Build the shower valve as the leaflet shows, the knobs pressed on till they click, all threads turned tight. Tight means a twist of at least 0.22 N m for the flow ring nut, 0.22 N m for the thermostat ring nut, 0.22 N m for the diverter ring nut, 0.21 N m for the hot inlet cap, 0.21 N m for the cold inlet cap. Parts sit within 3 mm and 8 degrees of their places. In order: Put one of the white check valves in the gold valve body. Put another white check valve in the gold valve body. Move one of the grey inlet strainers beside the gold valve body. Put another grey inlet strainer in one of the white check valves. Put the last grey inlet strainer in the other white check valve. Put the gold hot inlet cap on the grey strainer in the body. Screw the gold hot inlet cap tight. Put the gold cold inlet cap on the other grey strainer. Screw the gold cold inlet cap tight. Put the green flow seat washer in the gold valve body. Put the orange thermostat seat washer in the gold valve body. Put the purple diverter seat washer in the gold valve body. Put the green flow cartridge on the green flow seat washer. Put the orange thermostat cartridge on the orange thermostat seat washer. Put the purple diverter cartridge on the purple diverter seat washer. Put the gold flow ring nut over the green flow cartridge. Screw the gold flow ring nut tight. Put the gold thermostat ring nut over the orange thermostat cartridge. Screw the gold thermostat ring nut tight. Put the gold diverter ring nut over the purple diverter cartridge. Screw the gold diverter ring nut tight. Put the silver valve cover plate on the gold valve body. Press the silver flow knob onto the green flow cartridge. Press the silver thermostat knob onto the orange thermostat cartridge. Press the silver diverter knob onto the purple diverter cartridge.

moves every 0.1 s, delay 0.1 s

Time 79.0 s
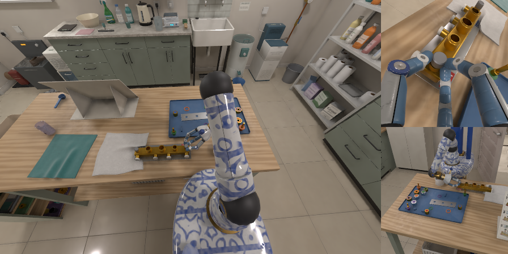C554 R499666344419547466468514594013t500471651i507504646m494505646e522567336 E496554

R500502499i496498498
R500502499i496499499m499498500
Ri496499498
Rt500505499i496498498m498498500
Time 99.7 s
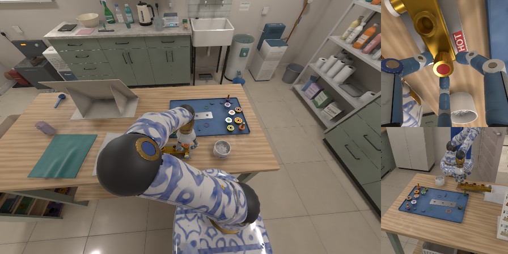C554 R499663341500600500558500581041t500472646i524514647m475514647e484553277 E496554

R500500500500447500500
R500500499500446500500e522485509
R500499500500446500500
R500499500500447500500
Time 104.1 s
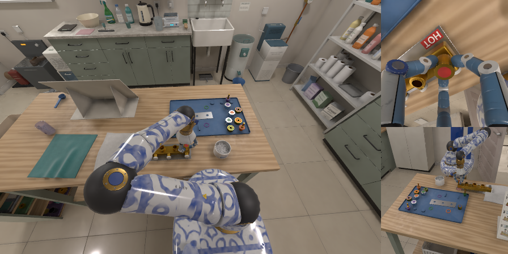C554 R498665341500600500525500403024t500480645i517510645m482509645e463579271 E496554

R502500501500551500500t500516492m524490486e492518501
R502500501499532500500
Rt500514493i478487487m523489487
R502499500500502500500
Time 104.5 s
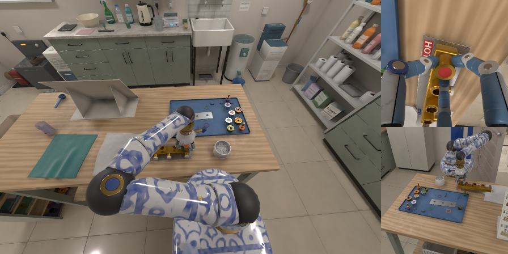C554 R498665341500600500476500403024t500481644i517511645m482510645e460584271 E496554

hold
hold
R502500500500498499500t500511495i483491491m518492491
Rt500504499i494497498m506497498
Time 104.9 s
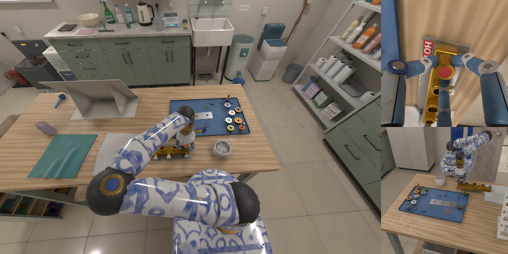C554 R498665341500600500476500403024t500481644i517511646m482510645e460584271 E496554

R502499500500498500500t500499500i501500500m499500500
R502500500500494500500t500499500i501500500m499500500
R501499500500475500500t500498500i502500500m499501500
R500498500500455500500t500498500i502501500e507486501
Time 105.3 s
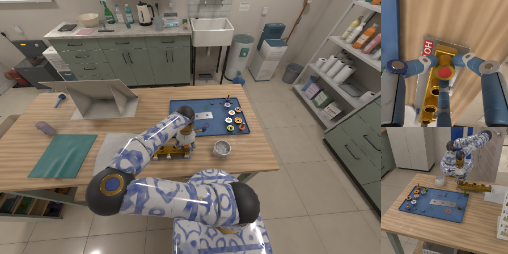C554 R499665341500600500485500401029t500479645i519512646m478510646e461584271 E496554

R500498500500447499500t500497499i502501499m500502499
R501498500500446499500t500498500i502501500
R500498500500447500500t500499500e511480502
R500499500500447500500
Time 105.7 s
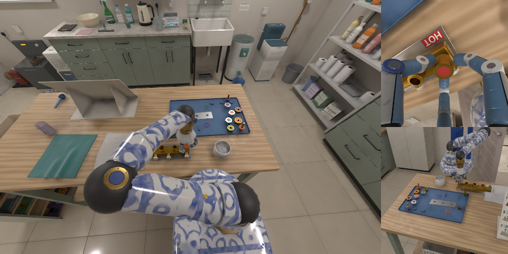C554 R498664341500600500569500427033t500476645i521513646m478512645e465574272 E496554

R500499500500447500500t500499500i502501500m499501500
R500499500500446500500t500498501m499501501e514480503
R501500500500446500500i502501500
R500500500500447500500t500498501m499501501
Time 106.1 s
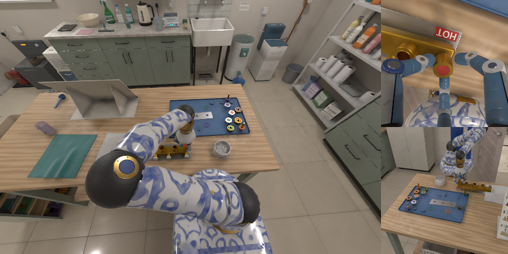C554 R499664341500600500600500502036t500475646i523514646m477513646e472564273 E496554

R500499500500447500500t500498501e517480504
R500499500500446500500t500498501m499501501
R500500500500447500500i501500500m499500500e519481506
R501500500500447500500t500499500m499500500
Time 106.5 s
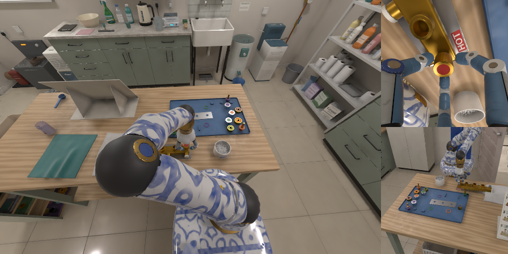C554 R498664341500600500574500568039t500473647i524514646m476514647e478557275 E496554

R500499500500447500500e521482508
R500499500500447500500
R500500500500446500500e522485509
R500500500500446500500
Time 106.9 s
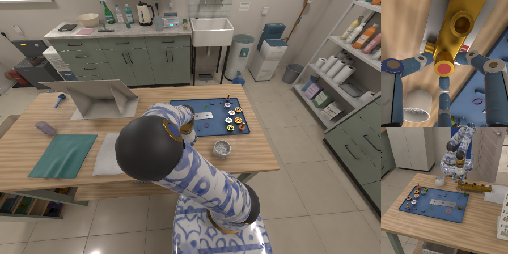C554 R499664341500600500500500600040t500472646i524514646m476514647e488549279 E496554

R500499499500447500500
R500499500500447500500e519490508
R500501500500447500500
R500502500500447500500
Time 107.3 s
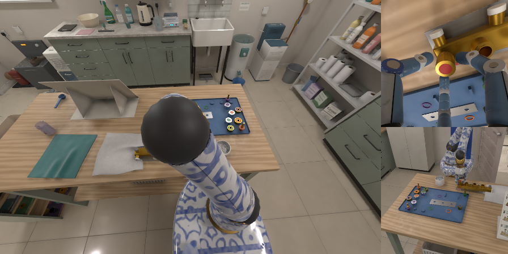C554 R498664341500600500420500559040t500472646i524514646m476514647e500543284 E496554

R501502500500447500500e514495509
R500501500500451500500
R499501500500470500500
R501500500500490500500
